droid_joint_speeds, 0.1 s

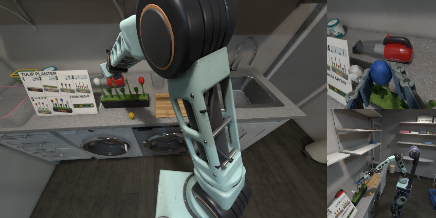R joints -45 26 -1 98 26 1 154, 551 509 283, 59 58 -56, 70 -72 0, 35. Torso joints 430. Base. Camera -3 142 652, 64 6 -77, 9 -100 0

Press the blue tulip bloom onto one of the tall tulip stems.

[0.05, 0.08, 0.07, -0.03, 0.00, -0.05, -0.02, 0.81, 0.000, 0.000, 0.000, 0.00]
